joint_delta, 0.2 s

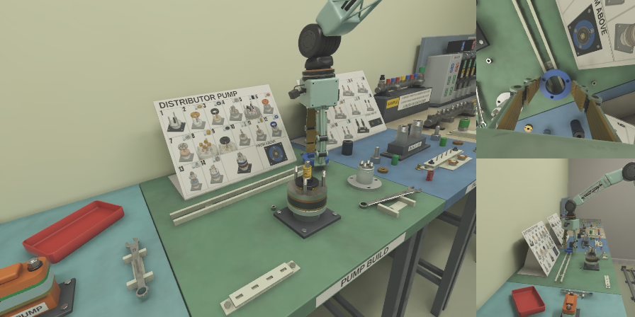R joints 52 42 84 0 54 -60, 572 -688 50, 0 0 -100, 15 -99 0, 84. Torso joints 9. Base. Camera 695 54 344, 17 -91 -37, -99 -15 -9

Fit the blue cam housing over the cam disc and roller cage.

R489473507499520511494 B500500500
